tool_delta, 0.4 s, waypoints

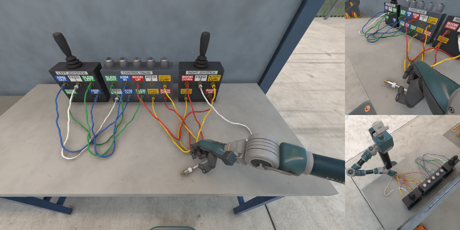R 84 479 205, -41 88 -24, -46 2 89, 12, tips 17 28 107, 17 66 108, 6 44 74, -10 41 66, -21 39 59. Base. Head 0 47. Camera 520, 0 73 68, 100 0 0

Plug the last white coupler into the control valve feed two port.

R507499553499500502500t500500500i500500499m500500500r500500500l500500500 B500500500
